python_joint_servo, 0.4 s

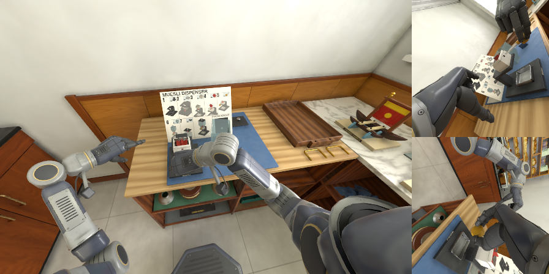R joints 27 38 -60 119 46 -83 -47, 414 16 187, 51 6 -86, -11 99 0, 24, tips 15 25 124, 24 62 125, 7 67 126, -10 43 56, -22 42 51. L joints 27 24 2 100 70 -90 -74, 518 211 211, 56 -33 -76, -31 77 -56, 69, tips 15 10 124, 15 -103 125, 6 -44 74, -10 -40 66, -21 -39 59. Torso joints 610. Base. Camera 114 -15 654, 69 -13 -71, -19 -98 0
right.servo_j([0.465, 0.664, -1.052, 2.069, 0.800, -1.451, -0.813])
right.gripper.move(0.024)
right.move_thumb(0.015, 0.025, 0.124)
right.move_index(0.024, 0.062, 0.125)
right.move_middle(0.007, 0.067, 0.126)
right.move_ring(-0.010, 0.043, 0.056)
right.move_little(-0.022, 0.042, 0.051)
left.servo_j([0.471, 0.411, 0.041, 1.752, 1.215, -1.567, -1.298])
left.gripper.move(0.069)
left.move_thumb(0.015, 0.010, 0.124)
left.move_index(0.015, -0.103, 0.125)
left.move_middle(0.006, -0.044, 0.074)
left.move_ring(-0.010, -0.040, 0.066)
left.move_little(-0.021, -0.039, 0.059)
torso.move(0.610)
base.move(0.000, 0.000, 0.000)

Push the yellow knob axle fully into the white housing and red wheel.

right.servo_j([0.462, 0.671, -1.043, 2.058, 0.816, -1.447, -0.820])
right.gripper.move(0.009)
right.move_thumb(0.016, 0.049, 0.117)
right.move_index(0.023, 0.056, 0.123)
right.move_middle(0.006, 0.051, 0.118)
right.move_little(-0.021, 0.041, 0.052)
left.move_little(-0.021, -0.039, 0.060)
